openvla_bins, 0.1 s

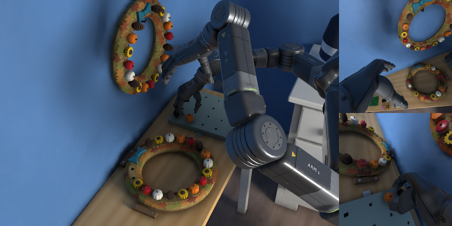R 78 -10 1600, 5 75 66, -96 23 -19, 42, tips 14 18 124, 24 76 125, 6 75 125, -10 40 66, -22 40 59. L 53 -96 1098, 5 75 66, 97 12 -21, 96, tips 15 12 123, 21 -106 124, 4 -106 125, -13 -107 122, -28 -104 102. Base. Camera 1139, -5 -75 -66

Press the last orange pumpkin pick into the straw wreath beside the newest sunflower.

128 128 129 128 128 128 113 128 128 128 128 128 128 128 128 128 128 128 128 128 128 128 128 128 128 128 128 128 255 128 128 128 128 128 128 128 128 128 128 128 128 128 128 128 128 128 128
